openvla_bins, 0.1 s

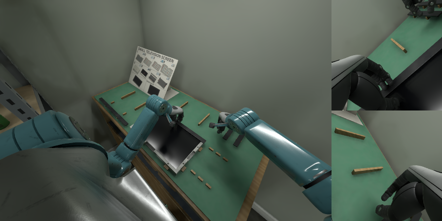R 266 93 601, 1 69 72, 27 -70 66, 4, tips 15 33 124, 16 60 125, 6 44 74. L 56 66 659, 3 70 71, -70 53 -48, 25, tips 15 -26 124, 24 -67 125, 6 -67 125. Base. Head 45 43. Camera 555, 0 -73 -68

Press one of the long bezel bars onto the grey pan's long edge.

128 128 128 128 128 128 11 128 128 128 128 128 128 128 128 128 128 129 128 128 128 128 71 128 128 128 128 128 128 128 128 128 128 128 128 128 128
